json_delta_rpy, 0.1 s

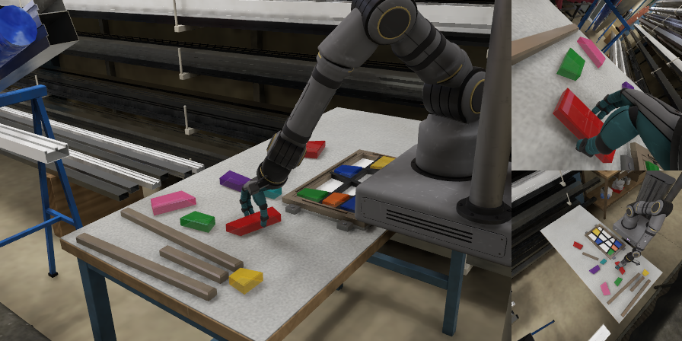R 398 226 23, 0 0 -100, 96 -29 0, 46, tips 13 9 105, 18 67 105, 3 68 105. Base. Camera -272 1011 575, 59 -70 -39, -77 -63 -4

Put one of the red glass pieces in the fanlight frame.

{"arm": {"position": {"x": -0.1, "y": -0.5, "z": -0.1}, "rotation": {"roll": 0.2, "pitch": -0.3, "yaw": 0.0}, "grip": 0.47, "thumb": {"thumb_x": 0.0, "thumb_y": 1.1, "thumb_z": 0.0}, "index": {"index_x": 0.0, "index_y": -1.5, "index_z": 0.0}, "middle": {"middle_x": 0.0, "middle_y": -1.5, "middle_z": 0.0}}}
